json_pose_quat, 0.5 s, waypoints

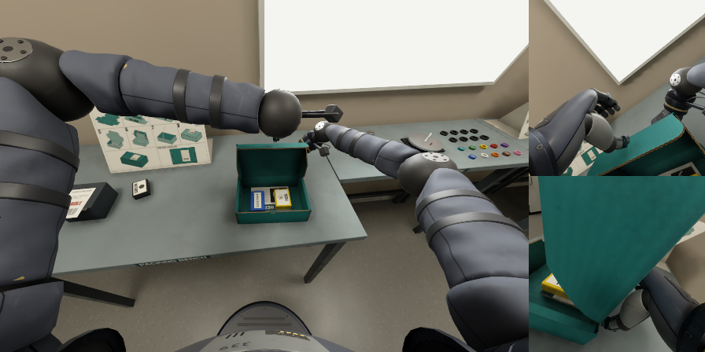R 595 -67 896, -20 19 -96, 3 98 18, 72, tips 15 3 124, 21 91 126, 4 90 125, -13 92 121, -28 93 108. L 563 -31 1131, 41 1 -91, -91 -4 -41, 50, tips 15 -14 124, 21 -79 125, 4 -79 125, -13 -80 122, -27 -82 109. Base. Head 0 48. Camera 129 0 1408, 67 0 -74, 0 -100 0
{"right": {"position": [0.595, -0.067, 0.896], "rotation": [0.104, -0.005, -0.990, -0.093], "gripper": 0.072, "thumb": [0.015, 0.003, 0.124], "index": [0.021, 0.091, 0.126], "middle": [0.004, 0.090, 0.125], "ring": [-0.013, 0.092, 0.121], "little": [-0.028, 0.093, 0.108]}, "left": {"position": [0.563, -0.031, 1.131], "rotation": [0.150, -0.706, 0.676, -0.145], "gripper": 0.050, "thumb": [0.015, -0.014, 0.124], "index": [0.021, -0.079, 0.125], "middle": [0.004, -0.079, 0.125], "ring": [-0.013, -0.080, 0.122], "little": [-0.027, -0.082, 0.109]}, "base": [0.000, 0.000, 0.000], "head": [-0.002, 0.836]}

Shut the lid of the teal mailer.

{"right": {"position": [0.591, -0.067, 0.896], "rotation": [0.102, -0.006, -0.990, -0.094], "ring": [-0.013, 0.091, 0.121], "little": [-0.027, 0.094, 0.107]}, "left": {"position": [0.554, -0.031, 1.117], "rotation": [0.138, -0.709, 0.679, -0.133]}}
